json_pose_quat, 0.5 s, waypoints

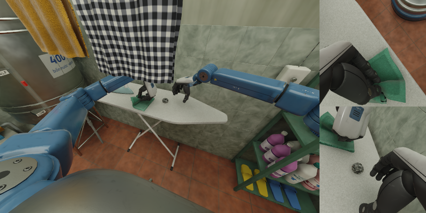R 808 142 985, 5 9 -99, 54 83 11, 80, tips 21 16 177, 30 117 178, 6 117 178, -18 118 173, -39 121 155. L 732 430 938, 0 63 -77, 1 77 63, 2, tips 20 -46 177, 29 -69 178, 6 -69 178, -18 -70 173, -39 -73 155. Camera 138 34 1460, 70 28 -66, 37 -93 0
{"right": {"position": [0.808, 0.142, 0.985], "rotation": [0.012, 0.285, 0.957, 0.052], "gripper": 0.080, "thumb": [0.021, 0.016, 0.177], "index": [0.030, 0.117, 0.178], "middle": [0.006, 0.117, 0.178], "ring": [-0.018, 0.118, 0.173], "little": [-0.039, 0.121, 0.155]}, "left": {"position": [0.732, 0.430, 0.938], "rotation": [0.001, 0.005, 0.942, 0.337], "gripper": 0.002, "thumb": [0.020, -0.046, 0.177], "index": [0.029, -0.069, 0.178], "middle": [0.006, -0.069, 0.178], "ring": [-0.018, -0.070, 0.173], "little": [-0.039, -0.073, 0.155]}}

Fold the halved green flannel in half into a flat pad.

{"right": {"position": [0.807, 0.142, 0.985], "rotation": [0.011, 0.287, 0.956, 0.053]}, "left": {"position": [0.732, 0.423, 0.932], "rotation": [0.001, 0.006, 0.942, 0.335], "gripper": 0.000, "thumb": [0.022, -0.063, 0.172], "index": [0.029, -0.062, 0.175], "middle": [0.006, -0.066, 0.176]}}
